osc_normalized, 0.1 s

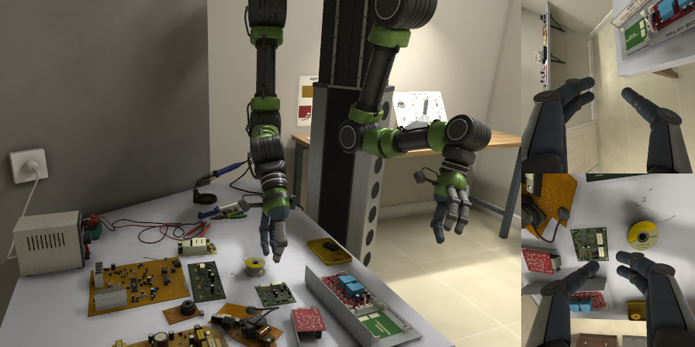R 494 152 82, 10 7 -99, -54 -83 -12, 24, tips 0 -21 145, 12 19 146, -12 19 146. L 301 463 169, 77 26 -59, -43 -46 -77, 38, tips 0 28 145, 12 -27 146, -12 -27 146. Base. Camera 1146 644 543, -73 -60 -31, -64 77 2

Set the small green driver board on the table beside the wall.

[0.022, 0.008, -0.022, -0.019, 0.026, -0.002, 0.62, 0.000, 0.000, 0.000, 0.000, 0.000, 0.000, 0.000, 0.000, 0.000, 0.001, 0.002, -0.002, 0.000, 0.000, 0.000, 0.39, 0.000, 0.000, 0.000, 0.000, 0.000, 0.000, 0.000, 0.000, 0.000, 0.000, 0.000, 0.000]
